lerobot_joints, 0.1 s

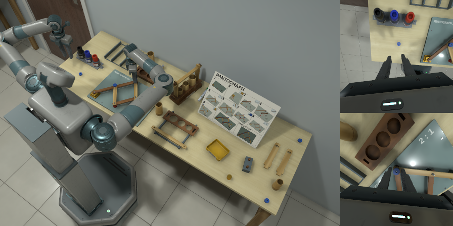R joints 87 5 -92 84 -93 87 -51, 595 85 63, 0 0 -100, -76 -64 0, 34. L joints 104 86 -87 128 101 -102 -118, 394 465 203, 0 0 -100, 32 -95 0, 36. Torso joints 633. Base. Camera -244 -871 1534, 44 34 -83, 62 -78 0
{"right_j1.pos": 86.6, "right_j2.pos": 4.7, "right_j3.pos": -92.0, "right_j4.pos": 84.2, "right_j5.pos": -93.2, "right_j6.pos": 87.2, "right_j7.pos": -50.5, "right_grip.pos": 27, "left_j1.pos": 104.4, "left_j2.pos": 86.0, "left_j3.pos": -87.5, "left_j4.pos": 128.1, "left_j5.pos": 101.3, "left_j6.pos": -102.4, "left_j7.pos": -117.9, "left_grip.pos": 28, "t1.pos": 632.7, "forward.pos": 0.0, "left.pos": 0.0, "turn_left.pos": 0.0}

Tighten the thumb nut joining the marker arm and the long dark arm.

{"right_j1.pos": 87.1, "right_j2.pos": 4.6, "right_j3.pos": -92.7, "right_j4.pos": 83.9, "right_j5.pos": -92.7, "right_j6.pos": 86.8, "right_j7.pos": -89.6, "right_grip.pos": 27, "left_j1.pos": 104.4, "left_j2.pos": 86.0, "left_j3.pos": -87.5, "left_j4.pos": 128.1, "left_j5.pos": 101.3, "left_j6.pos": -102.4, "left_j7.pos": -118.0, "left_grip.pos": 28, "t1.pos": 632.7, "forward.pos": 0.0, "left.pos": 0.1, "turn_left.pos": 0.0}
